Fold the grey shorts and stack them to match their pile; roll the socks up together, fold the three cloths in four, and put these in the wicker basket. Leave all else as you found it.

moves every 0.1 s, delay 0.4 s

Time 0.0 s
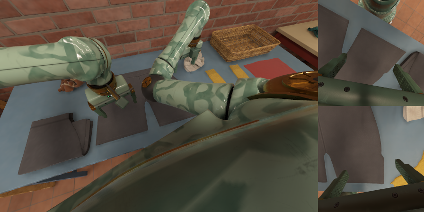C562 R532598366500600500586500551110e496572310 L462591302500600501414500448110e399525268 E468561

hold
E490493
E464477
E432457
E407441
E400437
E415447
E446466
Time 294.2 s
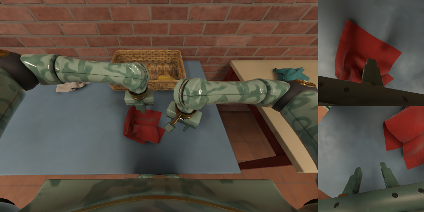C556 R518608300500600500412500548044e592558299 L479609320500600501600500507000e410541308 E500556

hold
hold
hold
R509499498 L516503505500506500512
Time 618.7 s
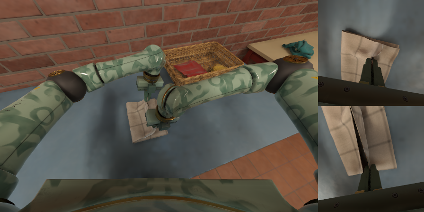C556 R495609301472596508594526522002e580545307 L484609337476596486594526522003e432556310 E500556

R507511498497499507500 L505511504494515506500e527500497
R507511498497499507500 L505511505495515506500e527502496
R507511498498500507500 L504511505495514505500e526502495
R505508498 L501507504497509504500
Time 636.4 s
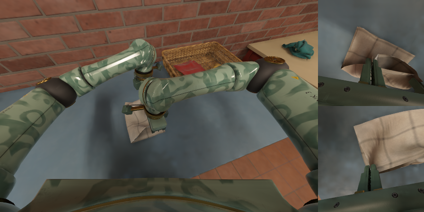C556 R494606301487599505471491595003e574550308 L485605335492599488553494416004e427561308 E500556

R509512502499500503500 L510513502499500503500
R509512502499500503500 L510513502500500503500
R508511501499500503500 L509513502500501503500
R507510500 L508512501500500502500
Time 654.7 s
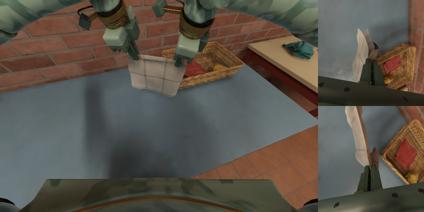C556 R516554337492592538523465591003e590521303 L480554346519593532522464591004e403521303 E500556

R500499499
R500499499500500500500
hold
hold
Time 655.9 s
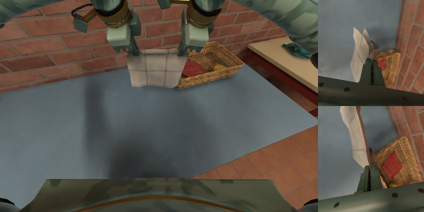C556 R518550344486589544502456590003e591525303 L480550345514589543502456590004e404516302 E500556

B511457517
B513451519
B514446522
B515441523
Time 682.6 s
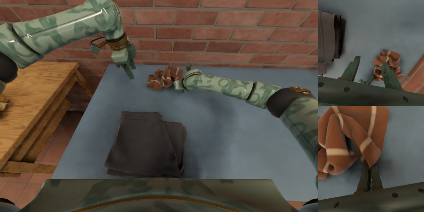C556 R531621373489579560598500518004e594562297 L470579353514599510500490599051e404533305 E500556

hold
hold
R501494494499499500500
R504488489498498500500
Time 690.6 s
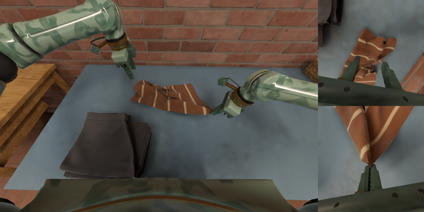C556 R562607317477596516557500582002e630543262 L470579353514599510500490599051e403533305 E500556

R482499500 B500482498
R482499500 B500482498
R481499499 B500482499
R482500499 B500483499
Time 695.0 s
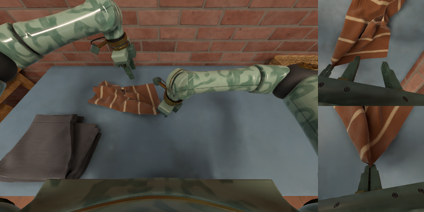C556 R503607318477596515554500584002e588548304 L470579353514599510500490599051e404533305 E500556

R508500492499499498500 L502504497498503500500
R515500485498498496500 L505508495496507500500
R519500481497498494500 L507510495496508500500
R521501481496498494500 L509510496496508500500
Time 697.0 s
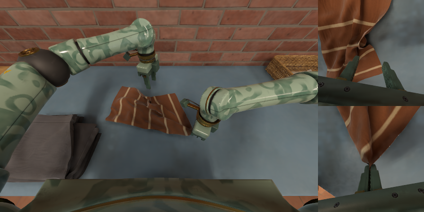C556 R537610294500600500548500588002e608541293 L490595352506600497539500592055e427542312 E500556

hold
L514502501502507502500
L529505503503514503500
L536507503503517504500
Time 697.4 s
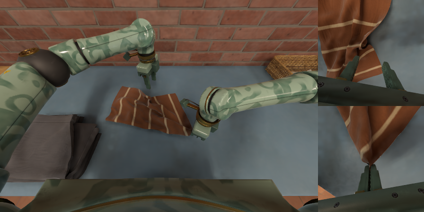C556 R537609294500600500548500588002e608541293 L490595352507600497539500592055e427542312 E500556

L533508502503518504497
L529508502504518503500
L527509502504518503500
L526509502504518503500
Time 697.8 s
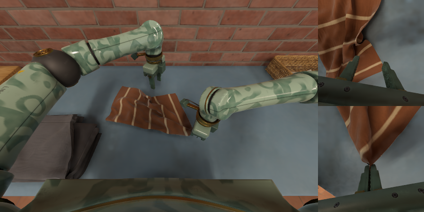C556 R537610294500600500548500588002e608541293 L500596353503600499553499585055e439543312 E500556

L524510502503518503500
L521510502503517503494
L519510501504517503500
L517512501503518502500
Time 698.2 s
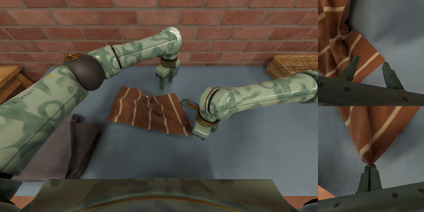C556 R537609294501600500548500588002e608541293 L511600354498600503572499570055e450545311 E500556

L516513501501519500500
L513513501501518499500
L510513500501517500500
L506508499500511500500
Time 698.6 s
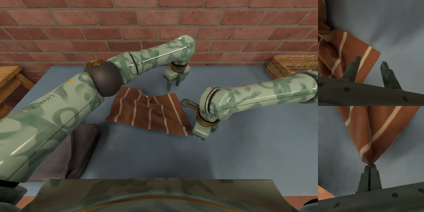C556 R537609294500600500548500588002e608541293 L520605355495599509587500548048e463547308 E500556

L503502499
L500500500
hold
L499501500
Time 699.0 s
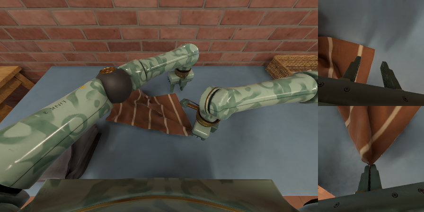C556 R537609294500600500548500588002e608541293 L525611355497599510597501524048e469550304 E500556

L499506499
L499513499
L499516500
L499517499
L500518499
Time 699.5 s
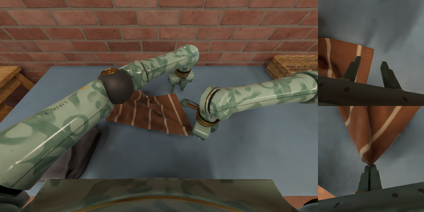C556 R537609294500600500548500588002e608541293 L525612355497599510597500523048e470551304 E500556

L500518499
L500511500
hold
hold
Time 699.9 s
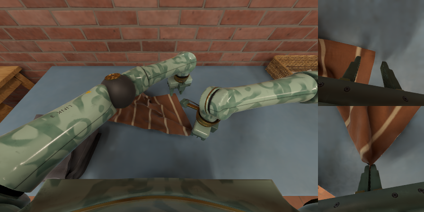C556 R537609294500600500548500588002e608541293 L524619355497599510597500523048e471554303 E500556

hold
L500501500
L500502500
hold
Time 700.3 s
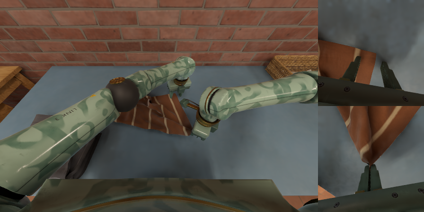C556 R537609294500600500548500588002e608541293 L524622355497599510597501523048e474556301 E500556

hold
L500502500501500499492
L499502500501500499485
L499502499
L499502499500500500490
L498502499500500500490
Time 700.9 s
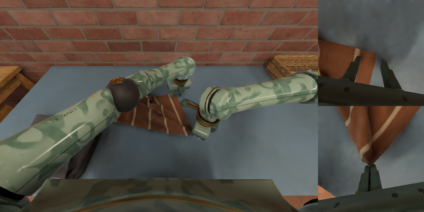C556 R537610294500600500548500588002e608541293 L524622355497599510597501523048e474556301 E500556

L499502500500500499495
L499502499
L499502499500500500492
hold
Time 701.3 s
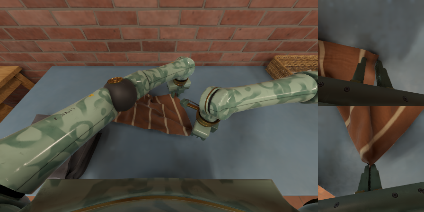C556 R537609294500600500548500588002e608541293 L524622355497599510597501523023e472556302 E500556

L499502500500500500497
L498502500
L498502499500500500495
hold
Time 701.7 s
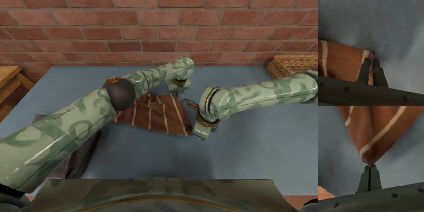C556 R537609294500600500548500588002e608541293 L523622355497599510597500523010e471557302 E500556

L498502500
hold
hold
hold
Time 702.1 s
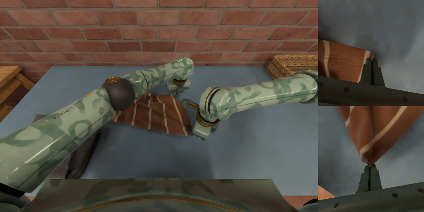C556 R537609294500600500548500588002e608541293 L523622355497599510597500523003e470557302 E500556

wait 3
R499494501 L495489500501497500500e488494507
R497487503 L491477500501494500500e479489512
R497484504 L489470499501494500500
R498483505 L489468499501494501500
R499482506 L489468500501494501500
R499481508 L488469500501493501500
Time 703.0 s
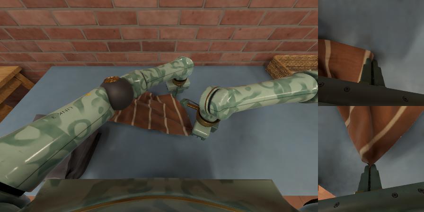C556 R537609294500600500548500588002e608540293 L522621355497599511597500525003e468556304 E500556

R501480510502498501500 L487469500502491499500
R502478512504495501500 L486469500502489497500
R505476514504494501500 L484469499502488496500
R507474517504495501500 L483469500502487496500
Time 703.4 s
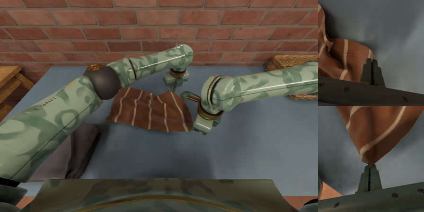C556 R536601296500600500548500588002e607535294 L518608355496599513594500533003e459550308 E500556

R508473519504495501500 L482469501502487496500
R509472521505494501500 L481469500502487496500
R509472521505494501500 L481470500502488496500
R509472523504494501500 L482470501502488496500
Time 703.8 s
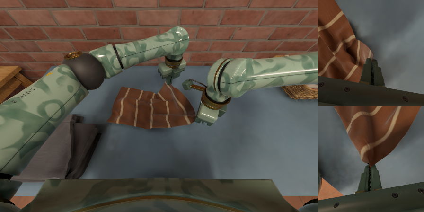C556 R537591302499600504543497590002e610529291 L512595355497599515588495547003e449543311 E500556

R507473523504494501500 L484471501503487496500
R506474522505495501500 L485471501503487496500
R504475522507495501500 L487473501504490495500
R503475523509495500500 L489474503506491494500
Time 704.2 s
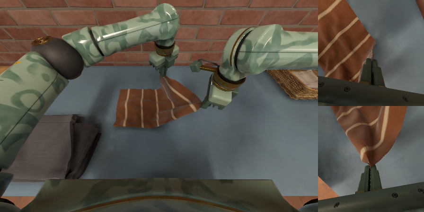C556 R541579310496599511535491593002e614524287 L504581355501598519577488563003e439535313 E500556

R503477523510495499500 L491475504507491493500
R503477523510495500500 L491475505507492493500
R503477524510495500500 L492476506507492494500
R502477524510496499500 L492476507507491494500
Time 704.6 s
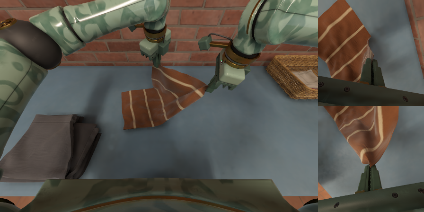C556 R544568320493598518527485595002e615521285 L497569356504597524563479574003e430528312 E500556

R502478524510496499500 L493476507507491493500
R501478524510495500500 L492477508507492493500
R501478525510495500500 L493477508507492494500
R501477526510495500500 L494476508507491494500
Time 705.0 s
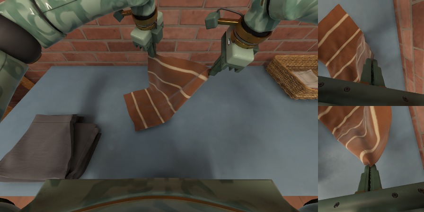C556 R546558331492595531520471594002e615519284 L493558358510593535551465579003e423524311 E500556

R501476525510495500500 L494476508508491493500
R500476524510496499500 L494475508508492493500
R499475525512496499500 L494474509510494493500
R499474526515497498500 L495474509512495494500
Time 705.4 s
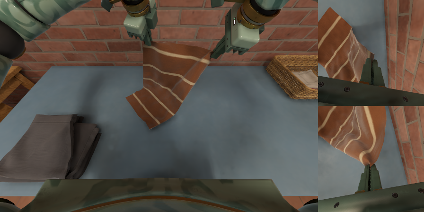C556 R547548341491590543513458590002e614518285 L490548362514588546536453580003e419520309 E500556

R500474526516497498500 L496474509512496494500
R499473526516497498500 L496473510513496493500
R499473526516497499500 L496473511513496493500
R499472526516497499500 L496473511513496493500
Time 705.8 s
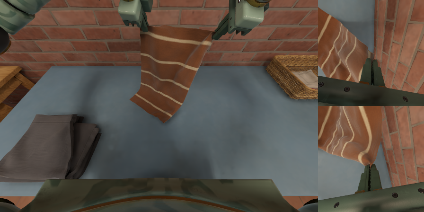C556 R547538352488582556507445583002e612518287 L488538366517580558522440577003e415517307 E500556

R498472526516497498500 L497472510513496493500
R498474523515497498500 L497474509512497494500
R499483514510499499500 L498483506508498496500e497497498
hold
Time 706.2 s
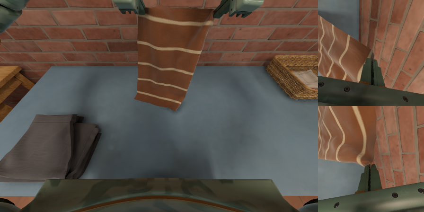C556 R547526364488568572501427569002e610519289 L486526370520566572510425565003e412517306 E500556

R500499500
hold
hold
hold
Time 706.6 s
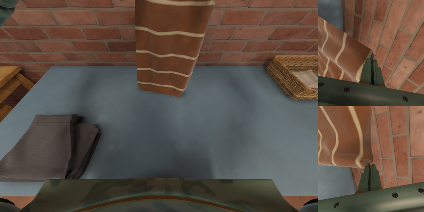C556 R547517373487553584497416553002e607520292 L485516374522552583501415553003e410516305 E500556

hold
hold
hold
R500499499
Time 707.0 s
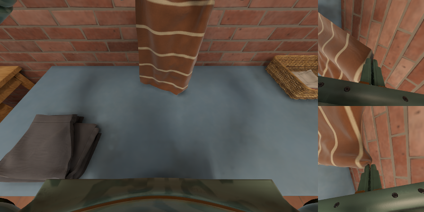C556 R547517374487553584497415553002e607520292 L485516374522551583500415553003e410516305 E500556

hold
hold
hold
hold
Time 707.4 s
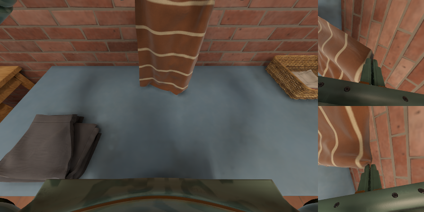C556 R547517374487553584497415553002e607520292 L485516374522552583500415553003e410516305 E500556

hold
hold
hold
hold
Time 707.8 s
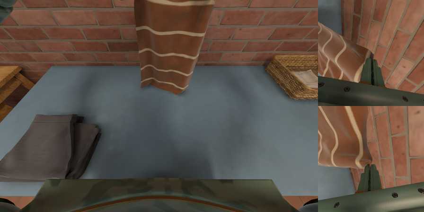C556 R547516374487553584497415553002e607520292 L485516374522552583500415553003e410516305 E500556

hold
hold
hold
hold
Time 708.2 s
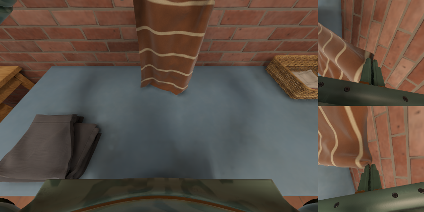C556 R547516374487553584497415553002e607520292 L485516374522552583500415553003e410516305 E500556

R500494502501501502500 L499494503501500500500
R501488506503502505500 L498489506503500500500
R501486507504503506500 L499486507503500500500
R502486507503503505500 L499486507503500500500
R502486507503503505500 L499486506504500500500
